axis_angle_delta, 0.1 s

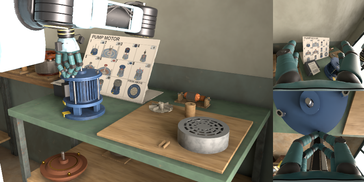R 317 -7 189, 0 0 -100, 5 -100 0, 0, tips 19 -6 130, 19 7 130, -19 5 130, -19 -5 130. L 412 367 404, 80 -60 -7, -55 -77 31, 112, tips 19 66 131, 19 -66 131, -19 -66 131, -19 66 131. Base. Camera -441 -784 472, 80 51 -32, 54 -84 -1

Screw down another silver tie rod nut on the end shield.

right position: 0.3 1.0 -0.3; rotation: 0.00 0.00 -1.00 37.0; gripper: 0.0; thumb: 0.0 1.4 -0.7; index: 0.0 -2.2 -1.2; middle: 0.0 -2.0 -1.1; ring: 0.0 2.0 -1.1
left position: 0.0 0.0 0.0; rotation: 1.00 -0.01 -0.09 0.1
base: 0.0 0.0 0.0
